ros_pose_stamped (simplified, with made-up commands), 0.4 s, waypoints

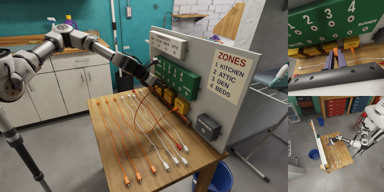R 868 12 209, 78 4 -63, 4 -100 -1, 13. Base. Camera 494 -615 585, 34 78 -52, 91 -40 0
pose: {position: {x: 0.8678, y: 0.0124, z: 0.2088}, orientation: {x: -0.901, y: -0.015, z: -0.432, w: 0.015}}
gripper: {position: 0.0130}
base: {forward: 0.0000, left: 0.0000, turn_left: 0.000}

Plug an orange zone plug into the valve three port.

pose: {position: {x: 0.8958, y: 0.0082, z: 0.2079}, orientation: {x: -0.901, y: -0.011, z: -0.434, w: 0.013}}
gripper: {position: 0.0000}
base: {forward: 0.0000, left: 0.0002, turn_left: 0.000}
